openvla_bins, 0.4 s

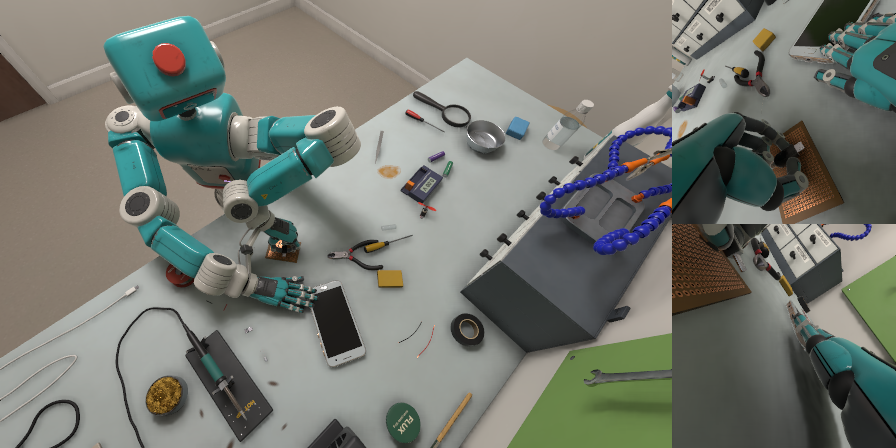R -100 153 653, 31 51 80, 94 -4 -34, 20, tips 37 69 49, 18 95 64, 3 102 67, -11 96 64, -26 81 57. L -111 59 666, -12 64 76, -99 -1 -15, 2, tips 12 -22 72, 12 -39 73, 4 -29 42, -7 -28 38, -14 -27 34. Camera 1384, 5 -49 -87

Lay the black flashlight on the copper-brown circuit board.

128 128 128 128 128 128 19 128 128 128 128 128 128 127 128 127 128 128 129 128 128 128 127 129 132 128 128 128 4 127 132 129 128 124 130 128 128 128 128 128 128 128 128 128
